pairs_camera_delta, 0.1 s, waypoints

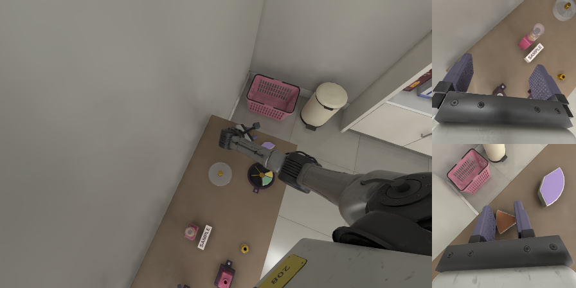R 167 -45 984, 67 -13 73, 50 81 -31, 33. L -153 442 597, -19 -43 88, 97 -24 9, 94. Base. Head -39 69. Camera 933, 0 -36 -93

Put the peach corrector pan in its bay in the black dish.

R: position x=+0 y=-3 z=-13 rotation rx=+0.0 ry=-0.2 rz=+0.0 grip=-5 | L: position x=+0 y=+0 z=+0 rotation rx=-0.2 ry=+0.2 rz=-0.2 | base forward=+0 left=+0 turn_left=+0.0 | head pan=+0.2 tilt=+0.0
